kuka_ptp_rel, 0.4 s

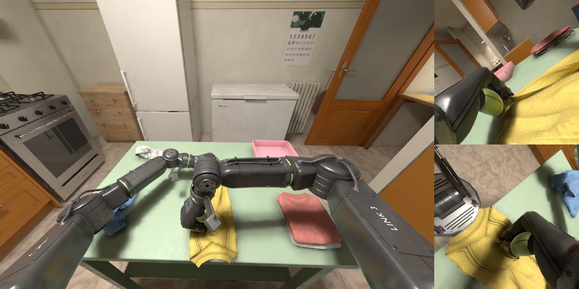R joints 83 11 -89 106 85 -78 -9, 332 47 831, 10 -39 -92, -22 89 -40, 0, tips 14 40 125, 22 52 126, 2 48 125, -12 47 121, -28 49 109. L joints 60 26 -65 62 135 -54 -82, 562 4 825, 5 -61 -79, -8 79 -61, 0, tips 16 -36 123, 21 -49 125, 4 -46 125, -12 -48 122, -27 -49 109. Torso joints 327. Base. Camera 111 3 1312, 81 2 -58, 2 -100 0

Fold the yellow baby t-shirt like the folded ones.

R: PTP_REL {A1 0.12, A2 -1.00, A3 0.15, A4 -0.79, A5 0.09, A6 -0.15, A7 0.21}
R: GRIP(27.8)
R: SET_thumb({thumb_x -6.7, thumb_y -61.1, thumb_z 25.3})
R: SET_index({index_x 3.0, index_y 47.0, index_z 13.5})
R: SET_middle({middle_x -1.6, middle_y 31.3, middle_z 6.3})
R: SET_ring({ring_x -0.2, ring_y 20.7, ring_z 0.1})
R: SET_little({little_x -1.1, little_y 22.2, little_z 0.8})
L: PTP_REL {A1 0.06, A2 0.78, A3 0.29, A4 0.57, A5 0.02, A6 -0.41, A7 0.30}
L: GRIP(27.2)
L: SET_thumb({thumb_x -5.9, thumb_y 50.3, thumb_z 21.2})
L: SET_index({index_x 3.1, index_y -41.2, index_z 12.8})
L: SET_middle({middle_x -0.6, middle_y -34.5, middle_z 6.7})
L: SET_ring({ring_x -0.2, ring_y -26.4, ring_z 1.1})
L: SET_little({little_x -1.1, little_y -25.3, little_z 0.8})
